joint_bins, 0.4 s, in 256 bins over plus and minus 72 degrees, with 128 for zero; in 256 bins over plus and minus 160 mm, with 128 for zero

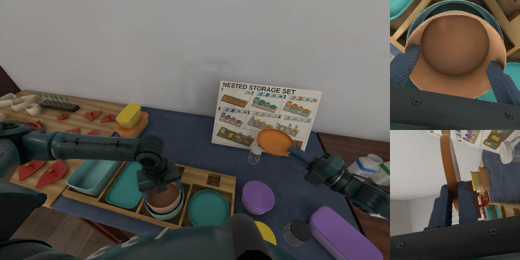R joints 52 62 -87 88 31 39 123, 525 -208 174, 57 82 1, 1 0 -100, 10. L joints 60 54 -88 128 63 -84 110, 319 186 88, 1 0 -100, 57 -82 0, 92. Torso joints 420. Base. Head 15 43. Camera 109 21 594, 71 19 -68, 25 -97 0

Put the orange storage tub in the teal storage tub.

128 128 128 128 128 128 128 0 123 125 125 122 122 132 127 189 128 128 128 128 128 128
